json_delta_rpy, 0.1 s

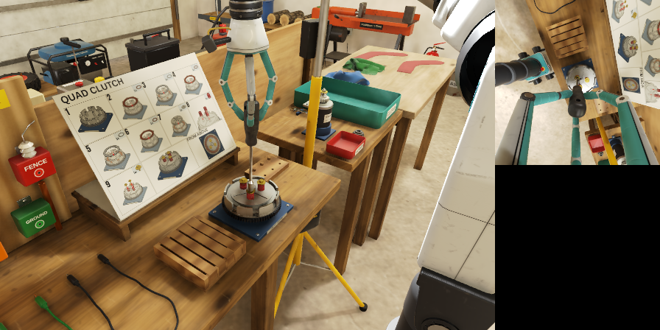R 441 -149 269, -1 -4 -100, 64 -77 3, 26, tips 0 -18 197, 12 13 198, -21 8 199. Base. Camera 59 414 591, 48 -69 -54, -82 -57 0

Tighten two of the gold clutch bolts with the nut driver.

{"arm": {"grip": 0.16}}
